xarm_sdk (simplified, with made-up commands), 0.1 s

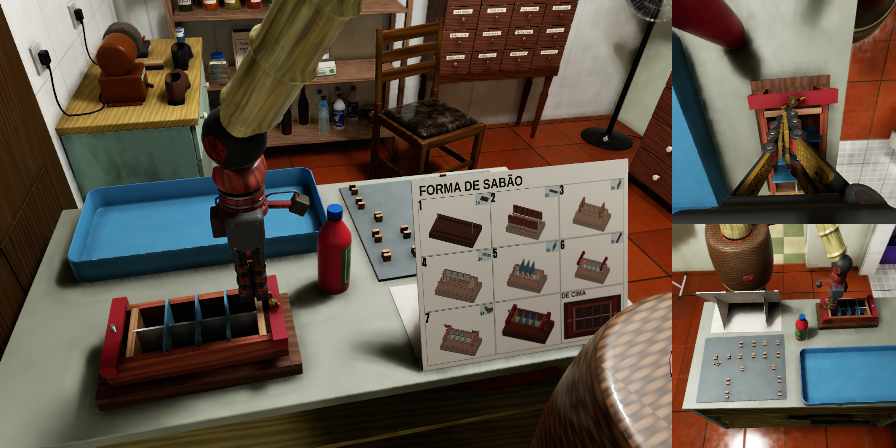R 543 371 113, 1 0 -100, -97 26 -1, 0. Base. Camera -14 502 678, 71 -35 -61, -44 -90 1
arm.set_servo_cartesian([542.7, 370.6, 112.6, -179.6, 0.2, -104.9])
arm.set_gripper_position(0)
base.move(0.0, 0.0, 0.0)

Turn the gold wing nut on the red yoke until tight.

arm.set_servo_cartesian([546.1, 339.9, 112.3, -179.4, 0.5, -101.9])
arm.set_gripper_position(2)
base.move(0.1, -0.1, 0.0)
